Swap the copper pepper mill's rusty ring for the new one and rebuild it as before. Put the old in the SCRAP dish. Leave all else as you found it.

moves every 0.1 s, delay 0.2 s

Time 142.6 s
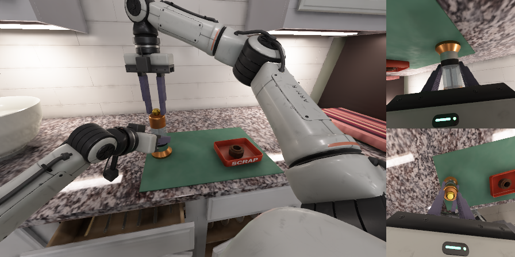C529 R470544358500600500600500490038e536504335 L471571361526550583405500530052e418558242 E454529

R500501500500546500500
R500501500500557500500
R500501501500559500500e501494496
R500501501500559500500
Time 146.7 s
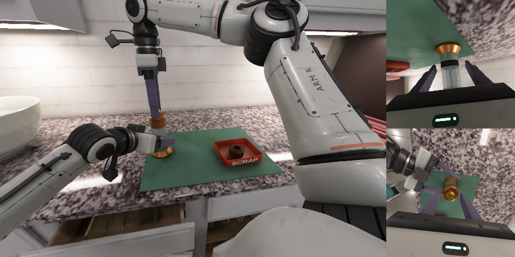C529 R470545358500600500485500599061e537493326 L471572361526550582405500530090e418558242 E454529

R500488499 L497497489
R503478496 L493494479
R508472490 L491489471e478499481
R518477478 L489483465e475495478
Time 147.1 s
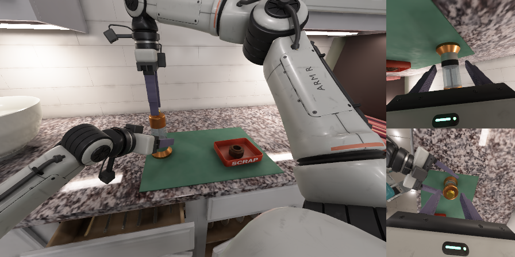C529 R471539357500600500485500599061e536491325 L470570356526550582405500530090e414559239 E454529

R527487468 L489478463e476492478
R530492466 L490476466500500500500
R526494470e533494493 L491478472
R518496478e521496494 L494484481
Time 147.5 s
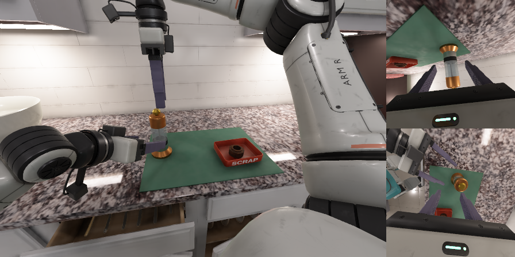C529 R481532346500600501485499599061e549487322 L465562341525550583404500529090e404556230 E454529

R511498487e512498497 L497490488
R505500495 L499495495
L499499499
hold
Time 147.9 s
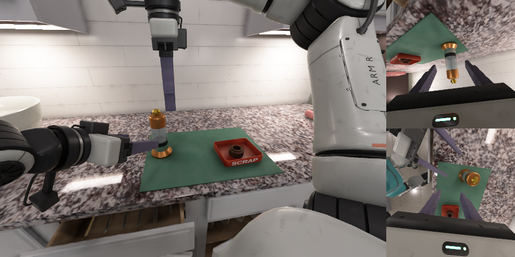C529 R486531339500600501485499599061e556486320 L463557335526550583404500530090e401554227 E454529

hold
R500500499
hold
R500500500
